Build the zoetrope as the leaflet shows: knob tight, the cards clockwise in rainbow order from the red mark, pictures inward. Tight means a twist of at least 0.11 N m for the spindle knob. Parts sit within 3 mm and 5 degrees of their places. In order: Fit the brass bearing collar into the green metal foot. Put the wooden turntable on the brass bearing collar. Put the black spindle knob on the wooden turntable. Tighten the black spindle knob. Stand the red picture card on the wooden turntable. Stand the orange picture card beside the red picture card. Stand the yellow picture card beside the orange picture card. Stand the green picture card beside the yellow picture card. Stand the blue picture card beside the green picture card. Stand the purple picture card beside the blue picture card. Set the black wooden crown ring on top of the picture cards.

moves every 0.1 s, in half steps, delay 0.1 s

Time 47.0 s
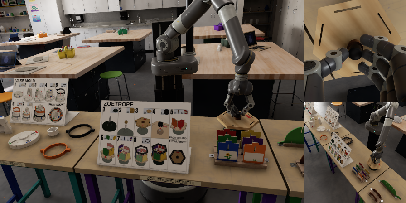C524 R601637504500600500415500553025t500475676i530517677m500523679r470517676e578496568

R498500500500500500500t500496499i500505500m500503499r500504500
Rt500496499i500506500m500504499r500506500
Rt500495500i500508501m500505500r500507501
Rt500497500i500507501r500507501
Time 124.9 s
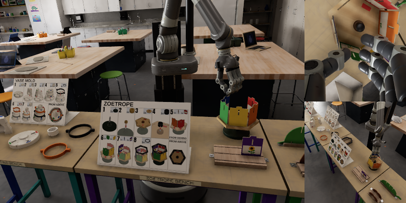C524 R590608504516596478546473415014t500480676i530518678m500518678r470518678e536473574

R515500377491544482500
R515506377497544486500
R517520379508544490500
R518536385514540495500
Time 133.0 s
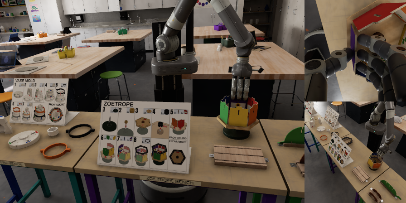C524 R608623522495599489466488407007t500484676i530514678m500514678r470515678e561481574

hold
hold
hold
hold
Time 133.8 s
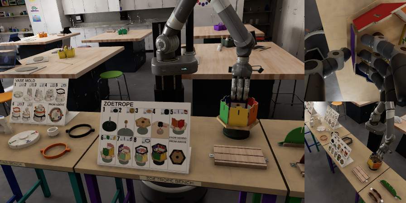C524 R608622523495599489466488407016t500479676i530518678m500518678r470519678e560480575

R490438502500502500500
R478442503500506498500
R446460504500514496500
R410478507500520494500
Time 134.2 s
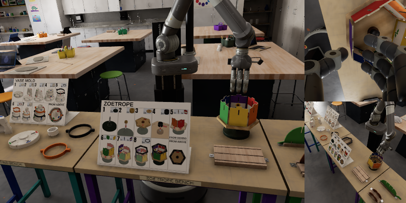C524 R606610523496599488464488408026t500474676i530524678m500524678r470524678e553476580

R388488510502524492500
R380494513502526492500
R378498511502528492500
R378498511502528494500
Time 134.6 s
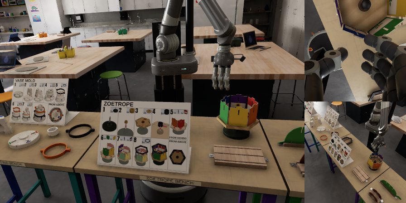C524 R582607525500599489447491416027t500474676i530524678m500524678r470524678e539469587

R378498511504528494500
R378498511504528496500
R378498511504528498500
R378498511504528498500
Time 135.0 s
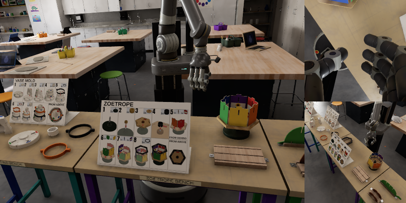C524 R555607527503600491430496429027t500474676i530524678m500524678r470524678e526466596

R378500511504528500500
R378500511504528502500
R380500511504528504500
R380500511504528504500
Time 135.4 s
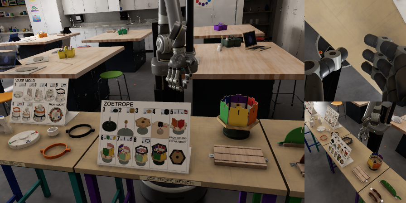C524 R525607530503600493414499449027t500474676i530524678m500524678r470524678e519465602

R378502509504528504500
R376504509506528504500
R378510509506526504500
R380520509504526504500
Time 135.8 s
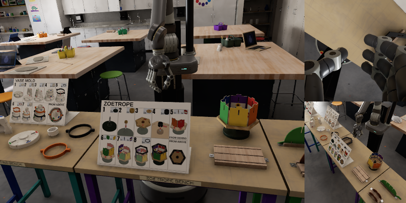C524 R498607532502600496405500468027t500474676i530524678m500524678r470524678e517466598

R382532508502528504500
R382540506502526504500
R388552508502524502500
R392562508502524502500
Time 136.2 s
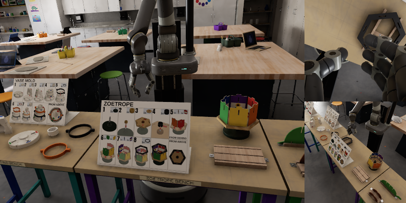C524 R472615535501600498401500488027t500474676i530524678m500524678r470524678e512470579

R396568508502524502500
R400572508502522502500
R402576508500522502500
R404574506500522502500
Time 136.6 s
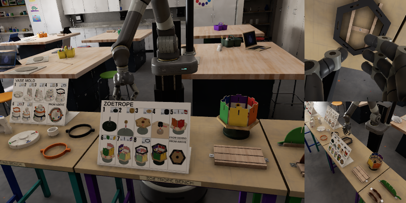C524 R449630537501600500400501506027t500474676i530524678m500524678r470524678e497482560

R414568505500518502500
R432562505500516502500
R460550502498510502500
R484540499
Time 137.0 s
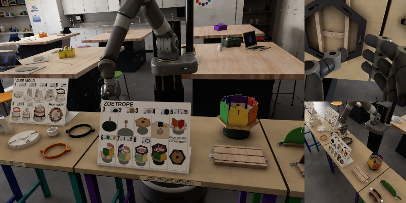C524 R433644538501600501402501519027t500474676i530524678m500524678r470524678e485492552

R494524498
R500510498500500502500
R500502498
hold
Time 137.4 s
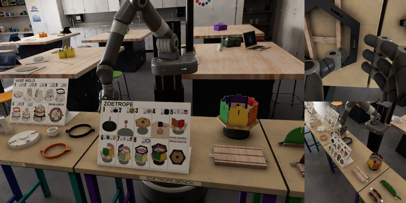C524 R431649538500600500402500521027t500474676i530524678m500524678r470525678e480496550

hold
R502528500
R502554500500502500500
R500556500
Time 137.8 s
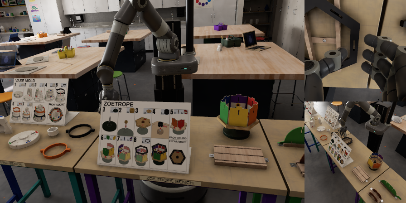C524 R431652538500600500402500521027t500474676i530524678m500524678r470525678e479497549

R500542500
R502524500
R500510500
hold
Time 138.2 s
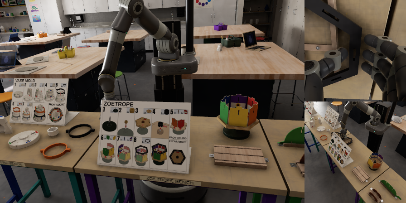C524 R431662538500600500402500522027t500474676i530524678m500524678r470525678e473504547

hold
Rt500504500i500495500m500496500r500496500
Ri500494500m500495500r500495500
Rt500505500i500494500m500495500r500495500
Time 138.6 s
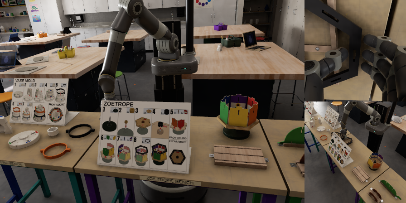C524 R431662538500600500402500522023t500475676i530522678m500522678r470523678e473504547

R500500500t500505500i500494500m500495500r500495500
Rt500499500i500498500m500495500r500495500
Rt500499500i500499499m500499500r500495500
Rt500508497i500495498m500497498r500497498
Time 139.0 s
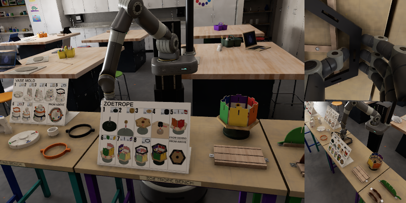C524 R431662538500600500402500522018t500476676i530518679m500518678r470517679e473504547

Rt500516494i500492497m500495497r500495497
Rt500522492i500490497m500492497r500493497
Rt500520492m500491497r500491497
Rt500518492i500489496
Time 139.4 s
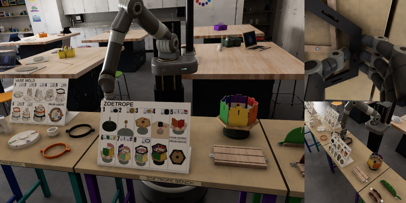C524 R431662538500600500402500522015t500480675i530517678m500518678r470518678e473504547

hold
hold
R502474500
R508448498
R526434493500498500500
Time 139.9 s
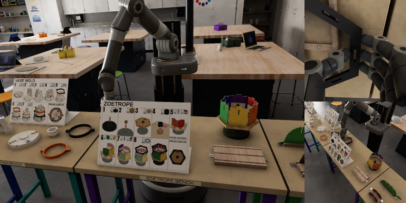C524 R431656538500600500402500522014t500480675i530517678m500518678r470518678e477500548

R546432490500496498500
R561432484500496498500
R571434481502494500500
R577434481502494500500
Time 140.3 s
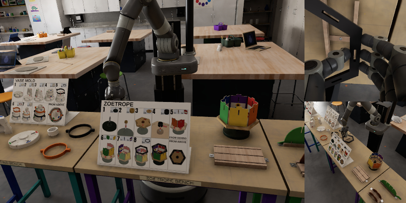C524 R444641535499600499402499518014t500480675i530517678m500518678r470518678e493488553

R579432479500494498500
R579432479500494498500
R579436481502494498500
R583442479502492500500
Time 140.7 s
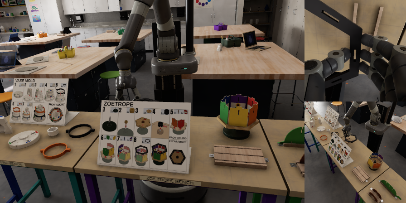C524 R462626530500600499401500514014t500480675i530517678m500518678r470518678e510477564

R587448477502492500500
R591454477502494498500
R595462474502492498500
R597474474502492498500
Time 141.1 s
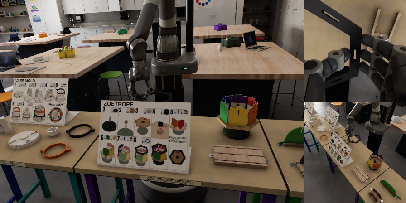C524 R482616525499600499400499508014t500480675i530517678m500518678r470518678e520471576

R599482474502492498500
R601490474500492498500
R601496474500492498500
R601498474500492498500
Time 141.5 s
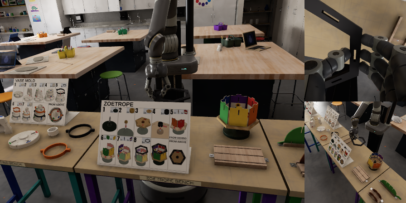C524 R502613520500600500400500503014t500480675i530517678m500518678r470518678e525469580

R601498474500492498500
R601498476500492498500
R601498474500492498500
R599496474500492498500
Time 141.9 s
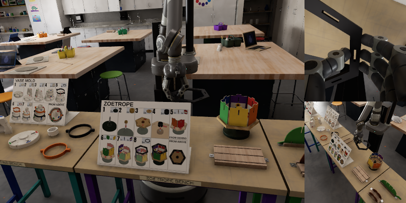C524 R528613514499600500400500496014t500480675i530517678m500518678r470518678e533471580

R599496474500492498500
R601494474500492498500
R601492474500492498500e542512494
R601490474498492498500
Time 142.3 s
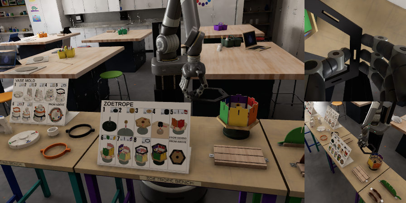C524 R550612508500600501401500490014t500480675i530517678m500518678r470518678e542473578

R601488476498492498500
R599488476500492498500
R595490474500492498500
R583502479500492498500
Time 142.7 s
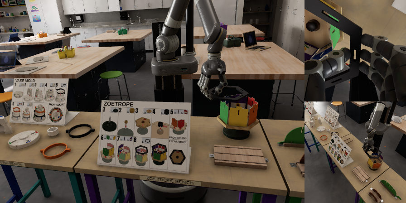C524 R573609503500600500401500484014t500480675i530517678m500518678r470518678e551477575

R563516484
R536528491500498498500
R510532496
R498522498
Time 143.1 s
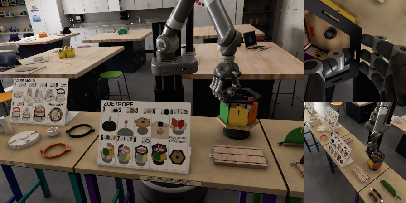C524 R582614501500600501402500481014t500480675i530517678m500518678r470518678e557481572

R498508502
R500502502
hold
hold
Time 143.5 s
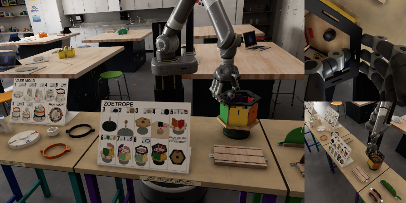C524 R582616500500600500402500481014t500480675i530517678m500518678r470518678e558482571

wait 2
R500500500
R500502498498500502500
hold
R500502498498502502500
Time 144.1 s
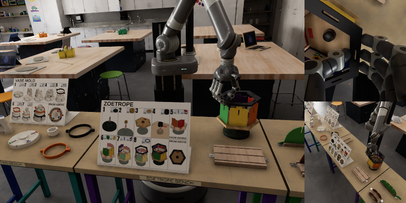C524 R582617500499600499402499481014t500480675i530517678m500518678r470518678e558482571

R498504498t500517493r500490496
R500508500
R500510500
R498510500
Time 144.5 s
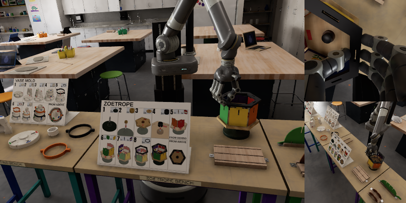C524 R582618500499600499402498482014t500480675i530517678m500518678r470518678e559483570

R498510500
R500510500
R500506500
R500502500
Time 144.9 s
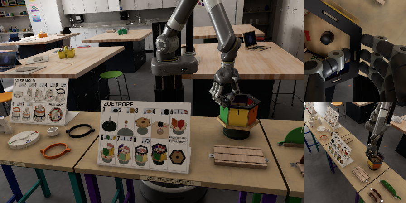C524 R582620500499600499402498482014t500480675i530517678m500518678r470518678e560483569

hold
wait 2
Rt500509497i500494498m500495498r500495498
Rt500499500i500499500m500499500r500499500
Rt500499500i500502500m500502500r500501500
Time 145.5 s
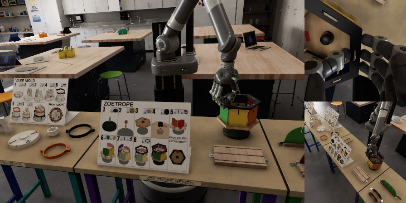C524 R582620500499600499402499482017t500478676i530518678m500518678r470518678e560483569

Rt500498500i500503500m500503500r500503500
Rt500497500i500504500m500504500r500504500
Rt500494500i500508500m500506500r500507500
Ri500506500
Rm500504500
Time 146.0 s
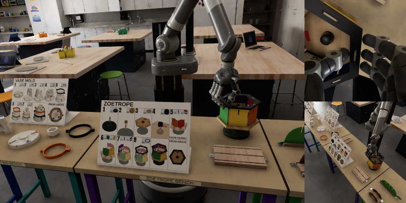C524 R582620500499600499402499482026t500474676i530524678m500523678r470524678e560483569

hold
hold
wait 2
R500478500498500500500t500492500i500508500m500508500r500508500
R500456502496500498500
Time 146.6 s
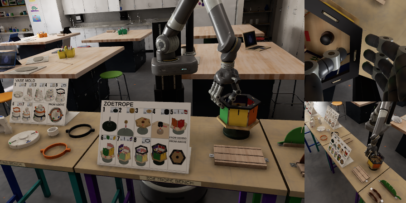C524 R582620500499600499402498482032t500471676i530527678m500527678r470527678e559483570

R498448504490500494500t500493500
R496450502486500491500
R498450502484500489500
R498450502482500489500
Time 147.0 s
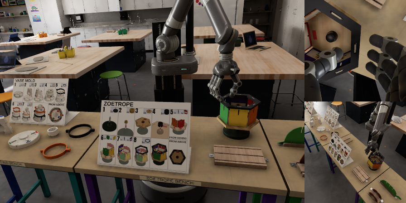C524 R582610500503600492402502482047t500464676i530534679m500534678r470534678e553477577

R498450502480498489500
R498452502482498489500
R498458502484500489500
R500468502488500490500
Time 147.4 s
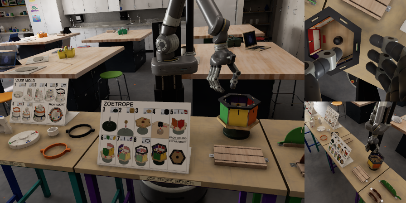C524 R581597500513596476402509481047t500463676i530534679m500534678r470534678e540469589

R500482502494500494500
R500492500
R500498498498500500500
hold
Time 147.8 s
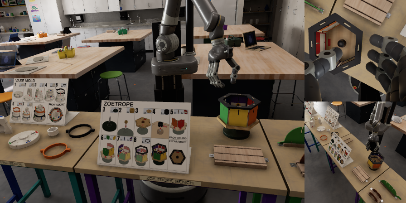C524 R582594501517594471403512480047t500463676i530534679m500534678r470534678e537468591

hold
hold
hold
hold
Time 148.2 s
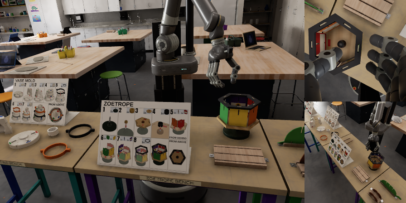C524 R582594500517594471403511480047t500463676i530534679m500534678r470534678e537468592

hold
hold
hold
hold
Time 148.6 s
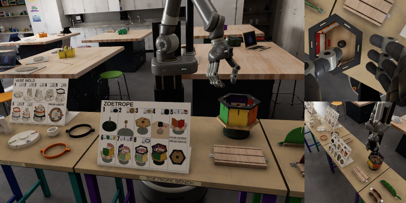C524 R582594500517594471403511480047t500463676i530534679m500534678r470534678e537468592

hold
hold
hold
hold
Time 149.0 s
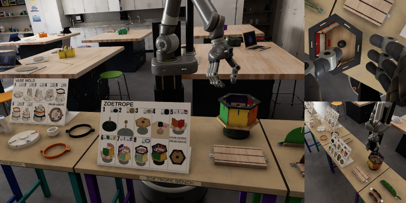C524 R582594500517594471403511480047t500463676i530534679m500534678r470534678e537468592

done
